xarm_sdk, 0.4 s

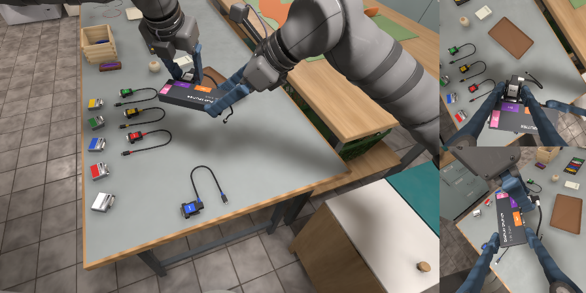R 502 37 251, 19 60 -77, 96 -29 1, 59. L 575 119 254, 35 -8 -93, -24 -97 0, 37. Camera 95 6 600, 62 5 -79, 7 -100 0
right.set_servo_cartesian([501.5, 36.9, 250.7, 179.5, -39.3, 73.7])
right.set_gripper_position(405)
left.set_servo_cartesian([575.5, 118.9, 253.8, -179.9, -20.9, -14.1])
left.set_gripper_position(255)

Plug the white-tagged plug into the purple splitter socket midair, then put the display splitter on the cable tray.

right.set_servo_cartesian([498.8, 38.3, 250.9, 180.1, -39.1, 76.3])
right.set_gripper_position(335)
left.set_servo_cartesian([576.7, 116.8, 254.6, -180.0, -22.0, -14.6])
left.set_gripper_position(0)
